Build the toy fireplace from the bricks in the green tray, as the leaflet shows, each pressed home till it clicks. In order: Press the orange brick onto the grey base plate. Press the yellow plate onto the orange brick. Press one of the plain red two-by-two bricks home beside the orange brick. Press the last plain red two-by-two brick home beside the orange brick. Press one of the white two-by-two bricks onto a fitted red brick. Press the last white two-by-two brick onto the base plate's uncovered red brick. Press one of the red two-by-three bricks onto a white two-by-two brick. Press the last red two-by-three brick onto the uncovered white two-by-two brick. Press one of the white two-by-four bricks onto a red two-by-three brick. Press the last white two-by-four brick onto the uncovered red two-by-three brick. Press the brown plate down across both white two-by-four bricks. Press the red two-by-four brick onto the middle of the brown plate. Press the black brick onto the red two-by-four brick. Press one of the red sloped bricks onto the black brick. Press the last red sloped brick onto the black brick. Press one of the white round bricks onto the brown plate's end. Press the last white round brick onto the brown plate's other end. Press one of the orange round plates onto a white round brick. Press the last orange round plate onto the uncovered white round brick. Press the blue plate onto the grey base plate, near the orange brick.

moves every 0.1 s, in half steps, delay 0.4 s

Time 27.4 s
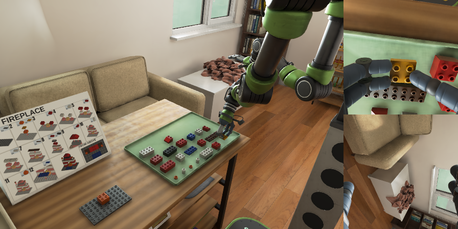C530 R594621594456550574467414538126t500425646i512574647m488574647e644597481 L571679510500600500434500425021t500519628i512481630m488481630e573586446

L448474459
L418474434
L400482419500502500500
L391492410
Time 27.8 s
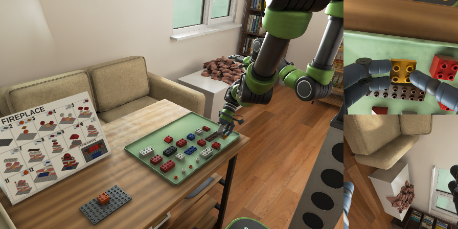C530 R594621594456550574467414538126t500425646i512574647m488574647e644597481 L571679510500600500434500425021t500519628i512481630m488481630e573586446

L387498408
L387500410498500502500
L387500410
L389498410
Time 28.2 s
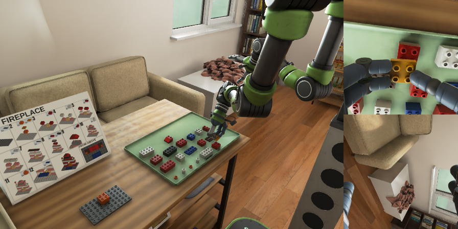C530 R594621594456550574467414538126t500425646i512574647m488574647e644597481 L559675501501600500434500425021t500519628i512481630m488481630e568592432

L389498410
L387498408498502502500
L387500408
L387500408
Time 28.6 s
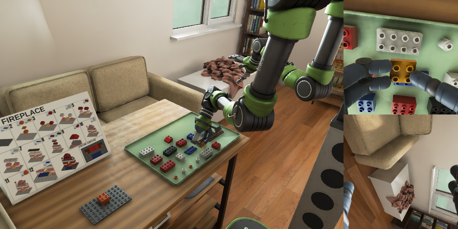C530 R594621594456550574467414538126t500425646i512574647m488574647e644597481 L537675484501600499433500425021t500519628i512481630m488481630e564596417

L387500410
L387498410499500504500
L387498412
L387498410
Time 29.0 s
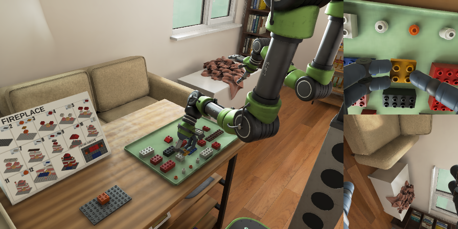C530 R594621594456550574467414538126t500425646i512574647m488574647e644597481 L520675471501600499433500426021t500519628i512481630m488481630e564597408

L387500410
L387500410498502502500
L387500410
L385498413
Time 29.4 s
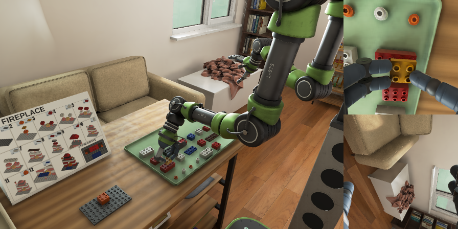C530 R594621594456550574467414538126t500425646i512574647m488574647e644597481 L498675454501600498433499426021t500519628i512481630m488481630e565597404

L385498411
L385498413499500504500
L385498411
L387500410
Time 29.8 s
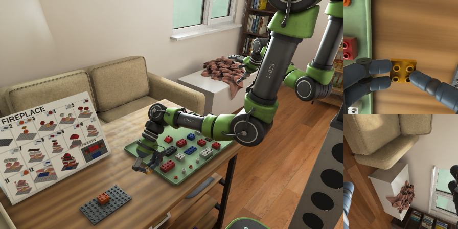C530 R594621594456550574467414538126t500425646i512574647m488574647e644597481 L479675438501600498432499426021t500519628i512481630m488481630e561597406

L389504414498502502500
L410514432
L435520450
L466516472498500502500
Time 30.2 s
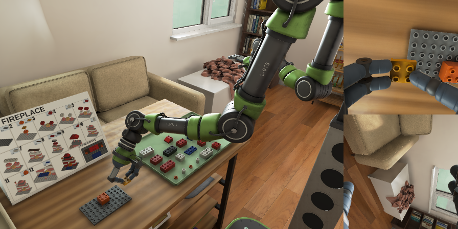C530 R594621594456550574466414538126t500425646i512574647m488574647e644597481 L459675423500600498432498426021t500519628i512481630m488481630e551596408

L486508488
L497500496
hold
hold
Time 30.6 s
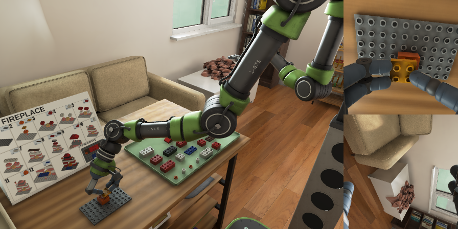C530 R594621594456550574466414538126t500425646i512574647m488574647e644597481 L445678412500600497432498427021t500519628i512481630m488481630e537592408

hold
hold
hold
L502498502
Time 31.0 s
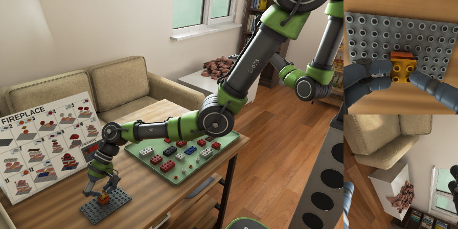C530 R594621594456550574466414538126t500425646i512574647m488574647e644597481 L444678411499600497432497427020t500519628i512481630m488481630e535591408

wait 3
L502502500
L502504500
L502506500
L502506500
hold
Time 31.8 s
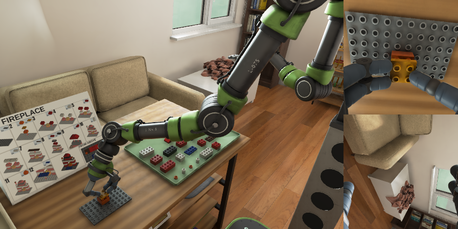C530 R594621594456550574466414538126t500425646i512574647m488574647e644597481 L444678411499600496432497427020t500519628i512482630m488481630e535591408

L502504500
L502506500
L504510499
L504512499
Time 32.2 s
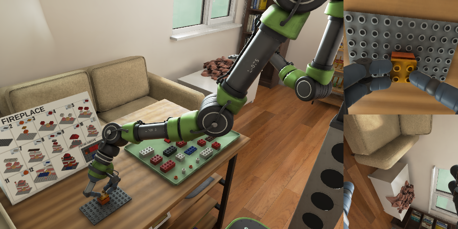C530 R594621594456550574466414538126t500425646i512574647m488574647e644597481 L444680411499600497432497427020t500519628i512482630m488481630e535591408

L504516497
L504520497
L504520497
Lt500499501i500502500m500502500
